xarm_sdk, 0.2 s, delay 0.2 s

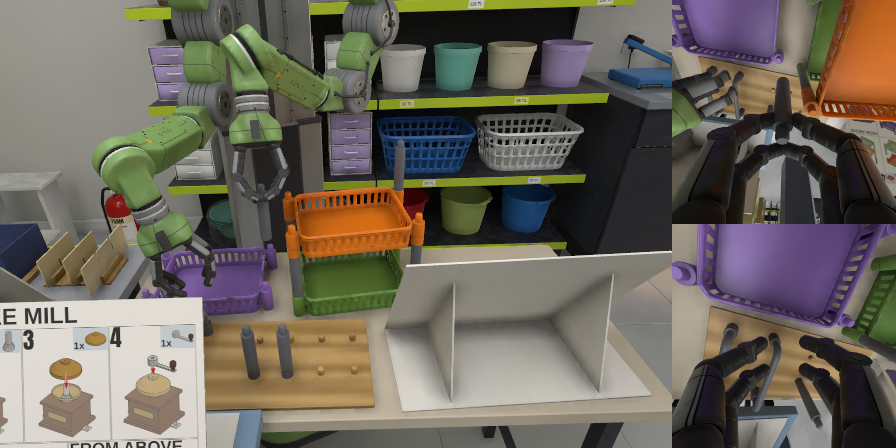R 329 -290 112, 10 25 -96, 0 97 25, 34, tips 18 -25 146, 18 25 146, -18 25 147, -18 -25 147. L 342 -138 267, 34 -8 -94, 21 98 -1, 12, tips 18 13 145, 18 -14 145, -18 -5 141, -18 5 141. Base. Camera 1055 -283 613, -80 33 -50, 39 92 -3
right.set_servo_cartesian([329.3, -290.2, 111.8, 165.5, 5.4, 178.4])
right.set_gripper_position(230)
right.move_thumb(18.1, -25.0, 146.2)
right.move_index(18.4, 25.0, 146.2)
right.move_middle(-18.4, 25.2, 146.6)
right.move_ring(-18.4, -25.0, 146.8)
left.set_servo_cartesian([342.5, -137.7, 267.3, -179.5, 20.6, 168.2])
left.set_gripper_position(78)
left.move_thumb(18.3, 13.3, 144.7)
left.move_index(18.4, -14.2, 145.1)
left.move_middle(-18.4, -4.9, 141.2)
left.move_ring(-18.4, 4.7, 141.3)
base.move(0.0, 0.0, 0.0)

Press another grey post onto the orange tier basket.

right.set_servo_cartesian([329.3, -289.8, 111.7, 165.5, 5.4, 178.4])
right.set_gripper_position(233)
right.move_thumb(18.1, -25.0, 146.7)
right.move_index(18.4, 26.0, 146.3)
right.move_middle(-18.4, 25.8, 146.7)
right.move_ring(-18.4, -25.0, 146.9)
left.set_servo_cartesian([276.6, -90.5, 312.1, -180.3, 20.0, 156.3])
left.set_gripper_position(0)
left.move_thumb(18.4, -12.0, 131.4)
left.move_index(18.4, 24.5, 120.9)
left.move_middle(-18.4, 22.2, 123.0)
left.move_ring(-18.4, -22.2, 123.1)
base.move(-0.1, -0.1, 0.0)
